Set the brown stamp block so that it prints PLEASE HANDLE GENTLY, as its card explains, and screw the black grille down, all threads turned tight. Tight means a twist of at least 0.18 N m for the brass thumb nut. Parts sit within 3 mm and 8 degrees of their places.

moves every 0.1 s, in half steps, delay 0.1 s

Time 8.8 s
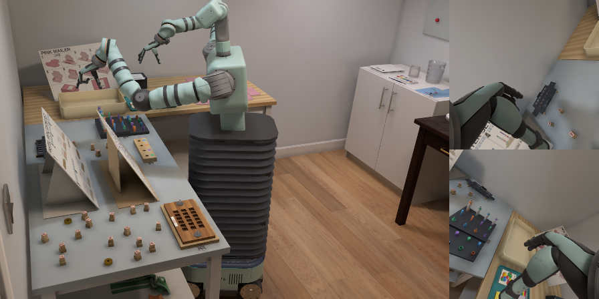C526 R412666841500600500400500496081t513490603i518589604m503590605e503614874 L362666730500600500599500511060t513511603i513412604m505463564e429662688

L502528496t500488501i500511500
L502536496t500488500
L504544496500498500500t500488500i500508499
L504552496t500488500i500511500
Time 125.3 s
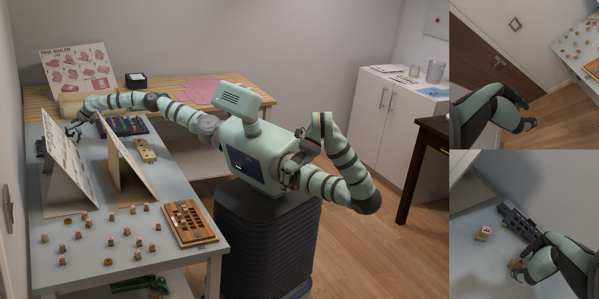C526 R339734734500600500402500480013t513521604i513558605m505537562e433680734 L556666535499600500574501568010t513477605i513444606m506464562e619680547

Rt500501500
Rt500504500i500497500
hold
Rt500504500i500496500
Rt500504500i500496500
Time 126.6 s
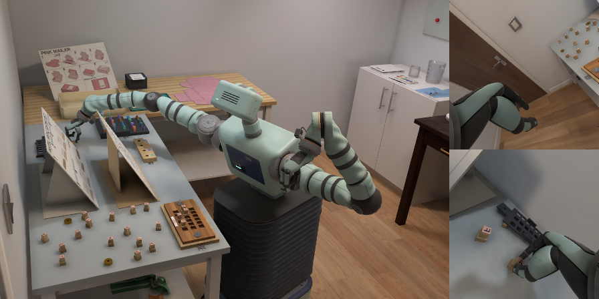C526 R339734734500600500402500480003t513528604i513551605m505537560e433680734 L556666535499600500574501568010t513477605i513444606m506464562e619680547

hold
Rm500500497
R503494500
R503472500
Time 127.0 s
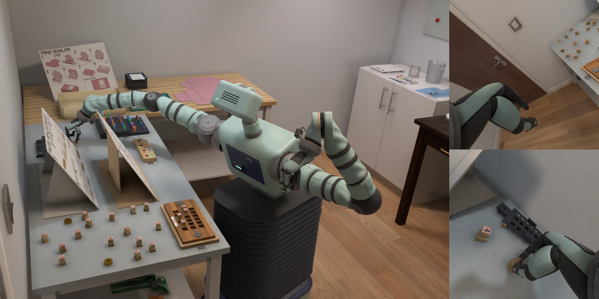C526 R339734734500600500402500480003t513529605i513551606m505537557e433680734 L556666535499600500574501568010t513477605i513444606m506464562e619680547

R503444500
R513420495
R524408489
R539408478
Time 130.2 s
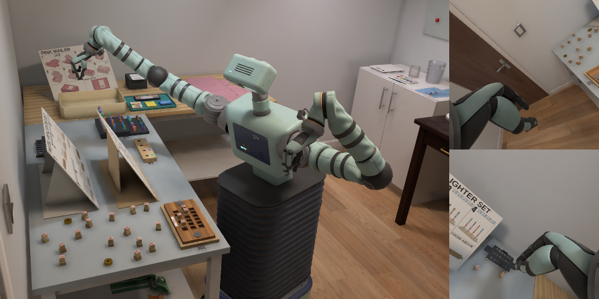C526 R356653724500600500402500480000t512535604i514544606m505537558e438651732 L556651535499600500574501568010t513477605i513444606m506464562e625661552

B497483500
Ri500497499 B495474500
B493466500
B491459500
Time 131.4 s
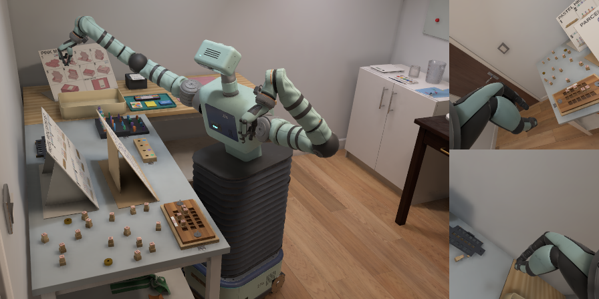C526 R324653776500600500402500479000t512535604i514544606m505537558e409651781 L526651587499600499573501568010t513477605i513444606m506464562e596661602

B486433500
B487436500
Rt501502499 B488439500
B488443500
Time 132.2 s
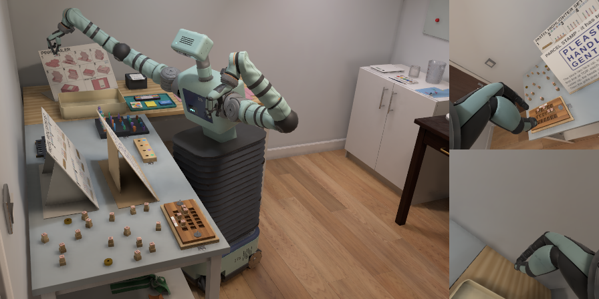C526 R297653820500600500402500479000t513534604i514544606m505537558e381651827 L499651632499600499573501568010t513477605i513444606m506464562e569661648

B495476500
B497485500
B499493500
hold
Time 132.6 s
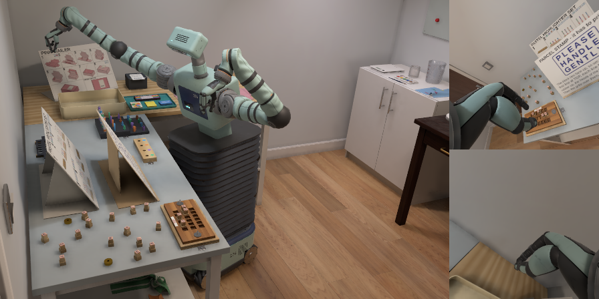C526 R292654828500600500402500479000t513534604i514544606m505537558e375651836 L494651640500600499573501568010t513477605i513444606m506464562e563661657

hold
hold
hold
hold
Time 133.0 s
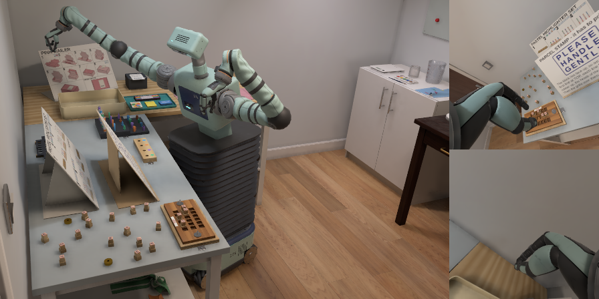C526 R293653827500600500402500479000t513534604i514544606m505537558e375651837 L495651639499600500573501568010t513477605i513444606m506464562e563661658

hold
hold
hold
R512512478500490500500t500502499i500498499
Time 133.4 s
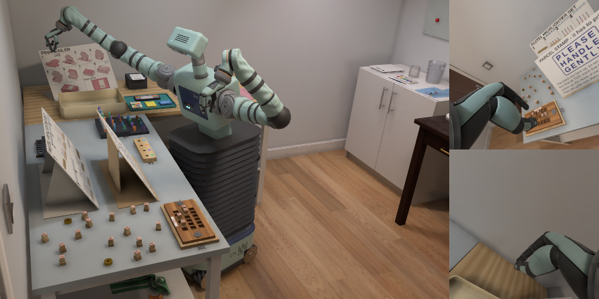C526 R293653828500600500402500479000t513534604i514544606m505537558e375651837 L494651640499600500573501568010t513477605i513444606m506464562e563661658

R519530455500478500500t500495500i500505500m500500501
R527546435500468500500t500486500i499514500m500500504
R535558418500462500500t500483500i499517500m500500505
R540568406499458499500m500500502
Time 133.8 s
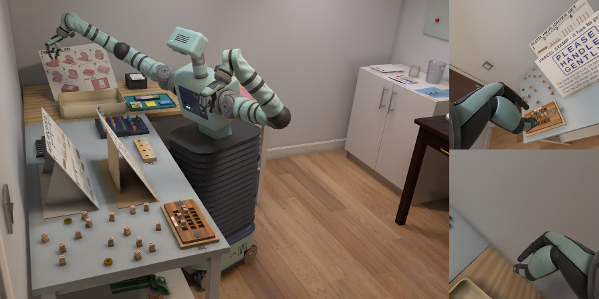C526 R297661816499600501408500462005t513526604i514552606m505537560e378654843 L494651640499600500573501568010t513477605i513444606m506464562e563661658

R540570401497454497500t500494500m500500501
R540570401496452499500
R540572401497452500500
R540572401499454499500
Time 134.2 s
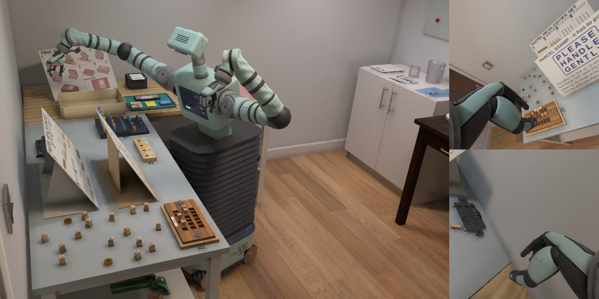C526 R305677795499600501426500433019t513517604i513561605m506537562e380655848 L494651640499600500573501568010t513477605i513444606m506464562e563661658

R540572398499454499500t500501500i500499500e472546474
R540572398499452499500
R541570399499452499500
R540572401497454500500
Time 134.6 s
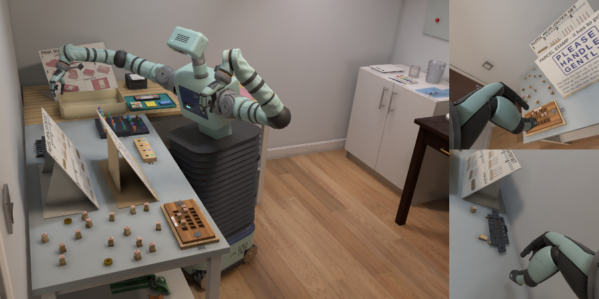C526 R313694772500600501454501411018t513518604i513561605m506537562e375664843 L494651640499600500573501568010t513477605i513444606m506464562e563661658

R539570402497454500500
R539568402499456499500
R536568411500458500500
R527570432499468501500
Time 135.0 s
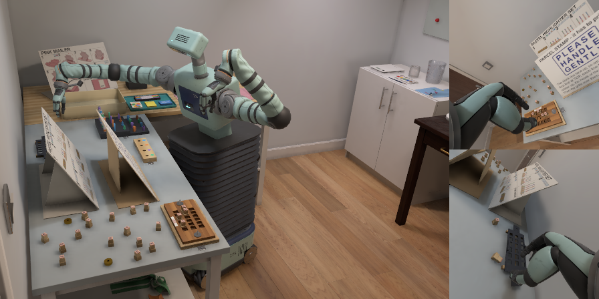C526 R321710750500600500486501401018t513518604i513561605m506537562e369678830 L494651640499600500573501568010t513477605i513444606m506464562e563661658

R518572457499480501500
R511568483
R504558498
R501546501
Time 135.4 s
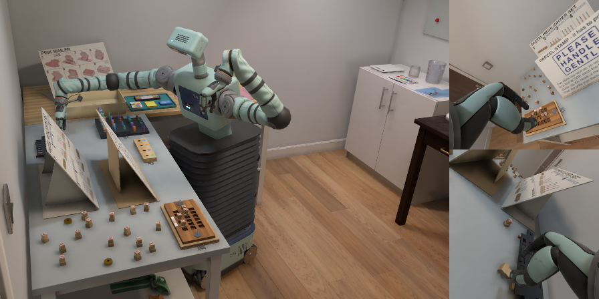C526 R324726742500600500499500400018t513518604i513561605m506537562e367689822 L494651639499600500573501568010t513477605i513444606m506464562e563661658

R501532501500500500500
R501516501
hold
hold
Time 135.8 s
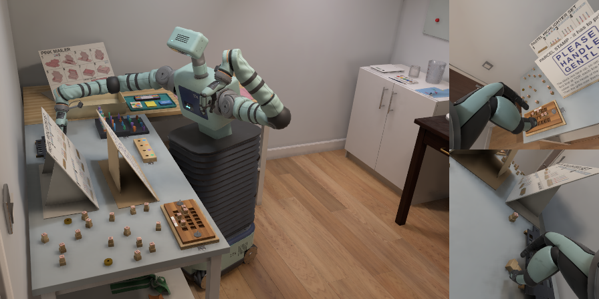C526 R324733742500600500499500400018t513518604i513561605m506537562e368693821 L494651639499600500573501568010t513477605i513444606m506464562e563661658

hold
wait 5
R502496504
R500496506
R500498503
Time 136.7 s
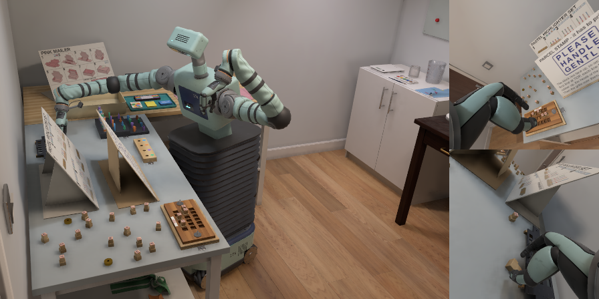C526 R324732742500600500499500400018t513518604i513561605m506537562e368693822 L494651639499600500573501568010t513477605i513444606m506464562e563661658

hold
hold
R503510500
R504522498
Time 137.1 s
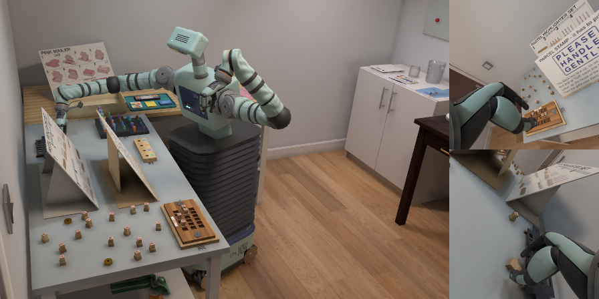C526 R324733743500600500499500400018t513518604i513561605m506537562e368693822 L494651639499600500573501568010t513477605i513444606m506464562e563661658

R503522500
R503516500
R503506500
hold
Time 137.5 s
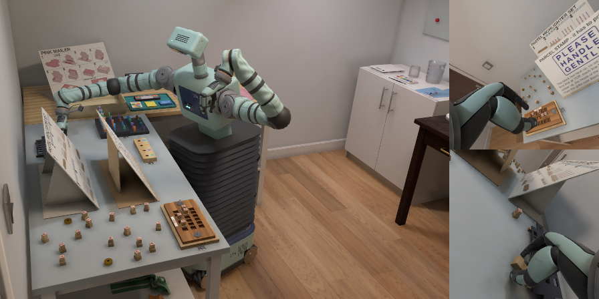C526 R324738742500600500499500400018t513518604i513561605m506537562e369695821 L494651639499600500573501568010t513477605i513444606m506464562e563661658

hold
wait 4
Rt500504500i500495500
hold
Rt500504500i500495500
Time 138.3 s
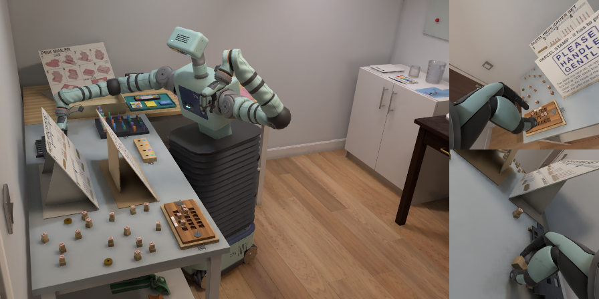C526 R324738742500600500499500400015t513520604i513558605m506537562e369695821 L494651639499600500573501568010t513477605i513444606m506464562e563661658

Rt500503500i500495500
Rt500503500i500495500
Rt500503500i500495500
Rt500504500i501494500
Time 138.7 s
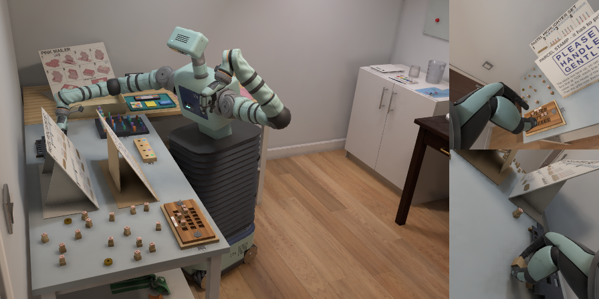C526 R324738742500600500499500400009t513524604i513553606m506537562e369695821 L494651639499600500573501568010t513477605i513444606m506464562e563661658

Rt500502500i500497499
R501498501t500504499i501494498m500500498
Rm500500497
R501482501t500507498i501493498
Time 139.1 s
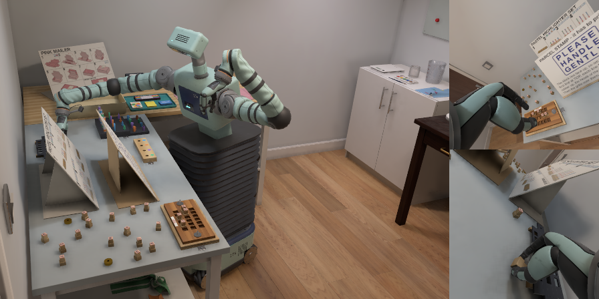C526 R324738742500600500499500400007t513524605i513551605m506537561e369695821 L495651639499600500573501568010t513477605i513444606m506464562e563661658

R501452501m500500497
R511434497499514499500
R528434488499538499500
R543450477500560500500m500500498
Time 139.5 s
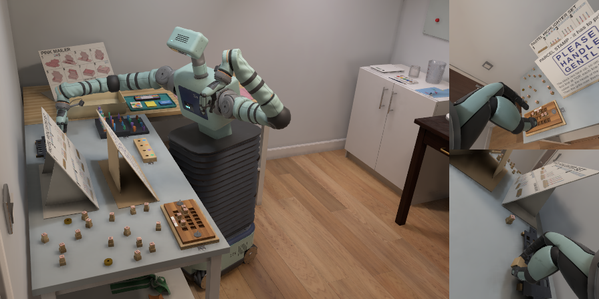C526 R326728741500600500490500400007t513524604i513551605m506537558e368691823 L494651639499600500573501568010t513477605i513444606m506464562e563661658

R555476470500578500500
R557500468499580499500
R548520471499568499500
R532536480497546500500
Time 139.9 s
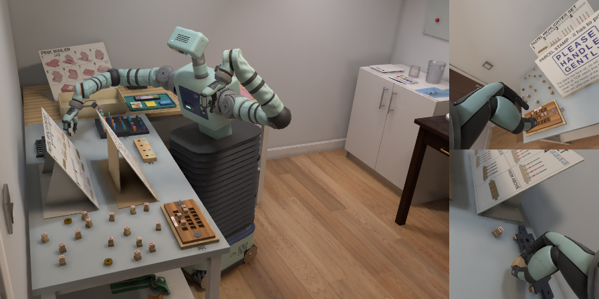C526 R337725735500600501440500420007t513524604i513551605m506537556e368684826 L495651640499600500573501568010t513477605i513444606m506464562e563661658

R515548492497522500500
R504550501
R500538503
R501522501
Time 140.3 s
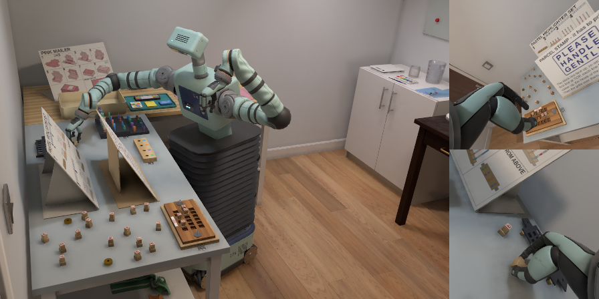C526 R340735733500600499428500430007t513524604i513551605m506537556e368689824 L494651639499600500573501568010t513477605i513444606m506464562e563661658

R501508501
hold
hold
Rt501505499i501495499
Rt500502500i500498500
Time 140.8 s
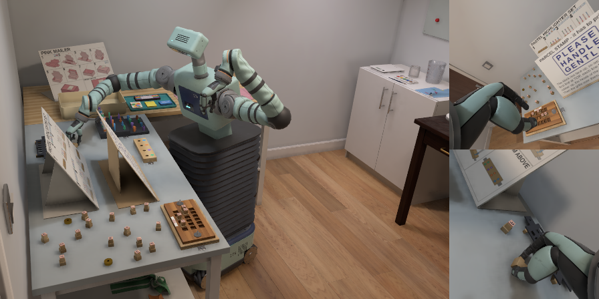C526 R340738733500600499429500430007t513524604i513551605m506537556e368691823 L495651639499600500573501568010t513477605i513444606m506464562e563661658

Rt500499500i500501500
Rt500499500
Rt500498500i500502500
Rt500498500i500502500
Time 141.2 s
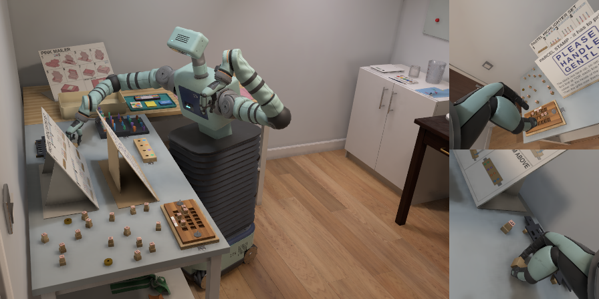C526 R340738733500600499429500430009t512523605i513552606m506537556e368691823 L495651639499600500573501568010t513477605i513444606m506464562e563661658

Rt500495500i500507500m500500501
Ri499507500m500499503
Rt500497500m500500504
Rm500500504
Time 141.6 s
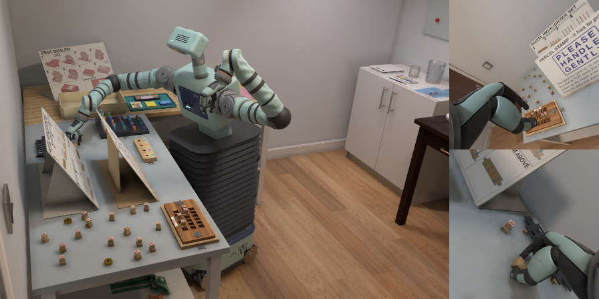C526 R340738733500600499429500430016t512519605i513558606m506536557e368691823 L495651639499600500573501568010t513477605i513444606m506464562e563661658

Rm500500502
Rm500500502
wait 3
R501492501
R501488501
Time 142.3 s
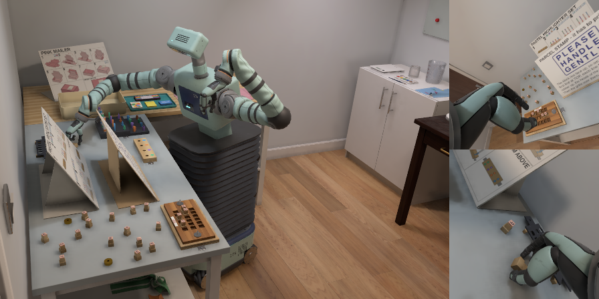C526 R340738733500600499429500430018t512518605i512560606m506536562e368691823 L495651639499600500573501568010t513477605i513444606m506464562e563661658

R501482501
R501476501
R500468503
R500464503
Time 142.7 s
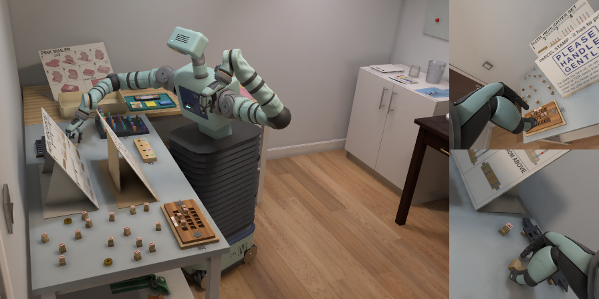C526 R340734733500600499429500430018t512518605i512560606m506536562e368690823 L495651639499600500573501568010t513477605i513444606m506464562e563661658

R501462501
R501462501
R500468503
R501474501
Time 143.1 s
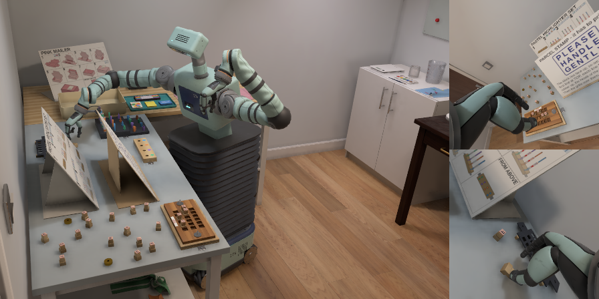C526 R340727733500600499429500430018t512518605i512560606m506536562e367686824 L495651639499600500573501568010t513477605i513444606m506464562e563661658

hold
R501494501
hold
hold
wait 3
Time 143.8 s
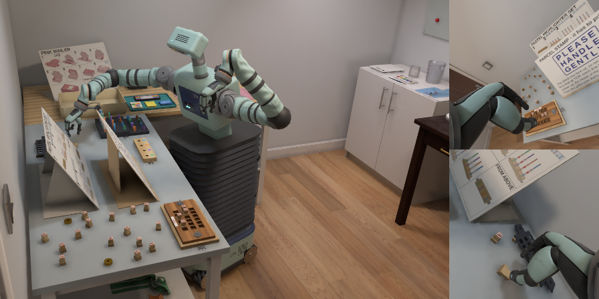C526 R340724733500600499429500430018t512518605i512560606m506536562e367684824 L495651639499600500573501568010t513477605i513444606m506464562e563661658

R501472501t500502500i500498499
R501446501
R500432503
R500426503
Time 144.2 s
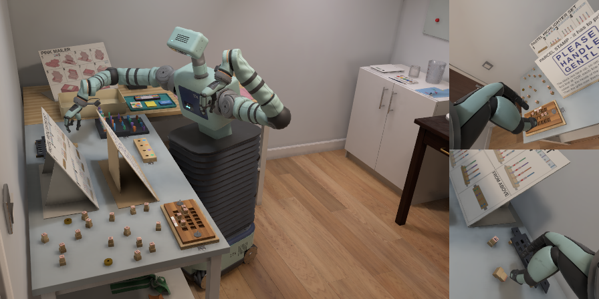C526 R340717733500600499429500430016t512519605i512559605m506536562e367682823 L494651639499600500573501568010t513477605i513444606m506464562e563661658

R501432501
R501444501
R501468501
hold
